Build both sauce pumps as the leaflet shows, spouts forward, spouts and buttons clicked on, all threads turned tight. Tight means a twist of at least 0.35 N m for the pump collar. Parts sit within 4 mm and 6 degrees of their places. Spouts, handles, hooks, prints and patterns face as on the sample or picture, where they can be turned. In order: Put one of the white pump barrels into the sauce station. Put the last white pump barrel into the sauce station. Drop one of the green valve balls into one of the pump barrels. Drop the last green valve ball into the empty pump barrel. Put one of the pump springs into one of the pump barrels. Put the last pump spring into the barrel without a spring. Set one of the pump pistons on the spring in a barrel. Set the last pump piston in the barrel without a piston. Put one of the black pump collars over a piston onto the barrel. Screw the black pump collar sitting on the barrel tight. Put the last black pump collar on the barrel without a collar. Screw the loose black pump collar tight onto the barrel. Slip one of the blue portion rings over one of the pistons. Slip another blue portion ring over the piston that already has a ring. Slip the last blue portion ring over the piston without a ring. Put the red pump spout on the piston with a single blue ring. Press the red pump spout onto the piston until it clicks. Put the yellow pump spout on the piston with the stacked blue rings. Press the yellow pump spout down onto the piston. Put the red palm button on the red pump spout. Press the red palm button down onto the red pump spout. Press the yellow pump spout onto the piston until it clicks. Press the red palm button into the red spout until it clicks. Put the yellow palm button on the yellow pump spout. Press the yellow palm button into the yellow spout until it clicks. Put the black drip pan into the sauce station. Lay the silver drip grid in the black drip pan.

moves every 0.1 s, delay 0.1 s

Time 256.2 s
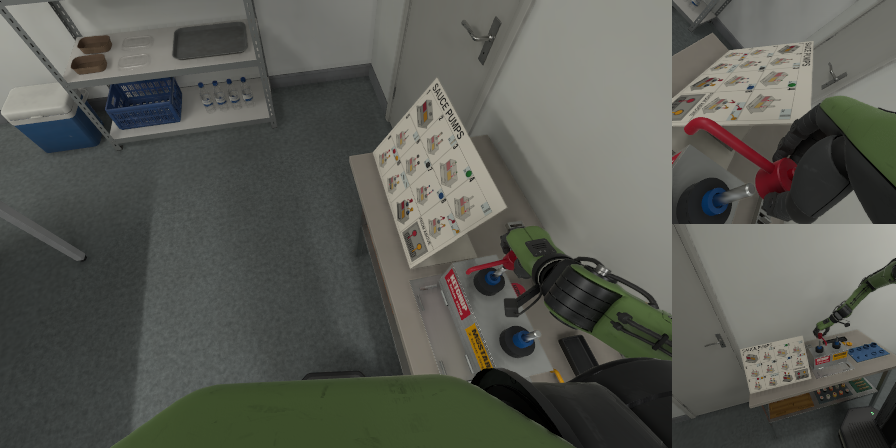C560 R590647315530594515488488599028t515525624i524568625m507568625r490542558e620579228

Rt501507498
R501502500500500502500t500506498i500497499m500497499r499500500
R502506500500501505500t500507499r500500501
R502510499500502505500t501510498i500496499m500496499
R501512499501503504500t501513497i499494499m499494498
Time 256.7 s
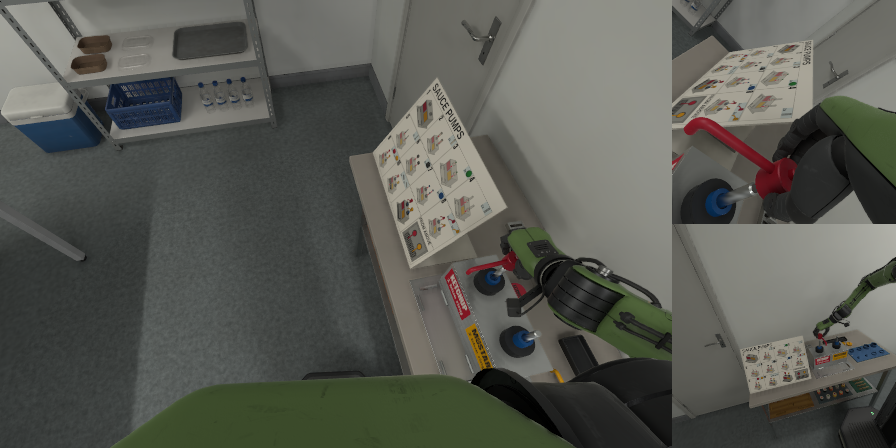C560 R590650315526596515491487599028t515525624i524568625m507568625r490543557e621578228

R499511500501504502500r500500499
R499509500501504499500t501512497
R499509500500503499500t501511498i499495499m500495499
R499510500500502499500t501510498m500496499
R499509500499502499500t501509498
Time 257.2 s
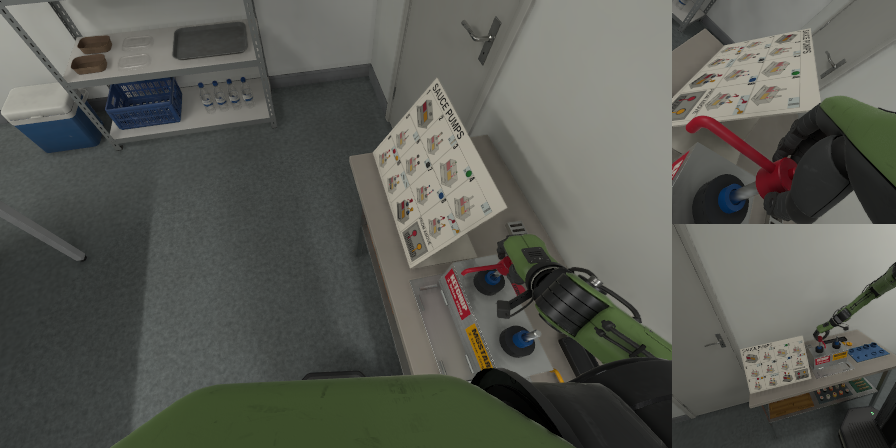C560 R590656315526596514496486599028t515526624i524568625m506568625r490543556e613592221

Rt500508498i499496499
Rm500497499
Rt500507499
hold
Rt500504500i500498500m500498500
